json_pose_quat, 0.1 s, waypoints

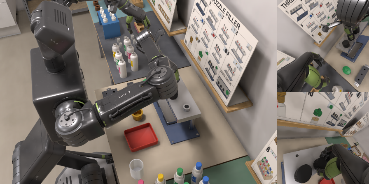R 454 47 216, 0 0 -100, 65 -76 0, 33, tips 15 22 124, 24 69 125, 7 71 125, -10 40 64, -21 39 57. L 392 303 315, 0 0 -100, -94 35 0, 46, tips 16 -16 124, 24 -77 126, 6 -77 125, -10 -40 66, -21 -39 60. Base. Camera 126 -814 1151, 15 66 -74, 96 -27 -5
{"right": {"position": [0.454, 0.047, 0.216], "rotation": [0.001, 0.938, 0.347, -0.002], "gripper": 0.033, "thumb": [0.015, 0.022, 0.124], "index": [0.024, 0.069, 0.125], "middle": [0.007, 0.071, 0.125], "ring": [-0.010, 0.040, 0.064], "little": [-0.021, 0.039, 0.057]}, "left": {"position": [0.392, 0.303, 0.315], "rotation": [0.002, 0.571, -0.821, -0.001], "gripper": 0.046, "thumb": [0.016, -0.016, 0.124], "index": [0.024, -0.077, 0.126], "middle": [0.006, -0.077, 0.125], "ring": [-0.010, -0.040, 0.066], "little": [-0.021, -0.039, 0.060]}, "base": [0.000, 0.000, 0.000]}

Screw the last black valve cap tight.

{"right": {"position": [0.454, 0.046, 0.216], "rotation": [0.003, 0.984, 0.180, -0.002], "gripper": 0.018, "thumb": [0.018, 0.045, 0.118], "index": [0.022, 0.058, 0.122], "middle": [0.006, 0.063, 0.122], "ring": [-0.010, 0.040, 0.061], "little": [-0.020, 0.040, 0.056]}, "left": {"gripper": 0.047, "little": [-0.022, -0.039, 0.060]}}
